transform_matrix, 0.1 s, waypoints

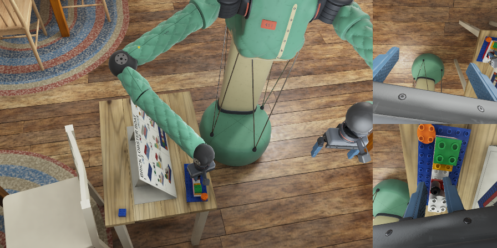R 741 -324 89, 0 0 -100, 43 -90 0, 27. L 837 76 524, 0 0 -100, 0 -100 0, 110. Base. Camera 1369 -427 1467, -55 2 -84, -3 100 5
right matrix: 0.902 0.432 -0.003 0.741 0.432 -0.902 -0.001 -0.324 -0.003 -0.001 -1.000 0.089; gripper: 0.027
left matrix: 1.000 0.000 -0.002 0.837 0.000 -1.000 0.003 0.076 -0.002 -0.003 -1.000 0.524; gripper: 0.110
base: 0.000 0.000 0.000

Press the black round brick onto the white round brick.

right matrix: 0.902 0.431 -0.003 0.740 0.431 -0.902 -0.001 -0.324 -0.003 0.000 -1.000 0.096
left matrix: 1.000 0.000 -0.001 0.836 0.000 -1.000 0.002 0.076 -0.001 -0.002 -1.000 0.524
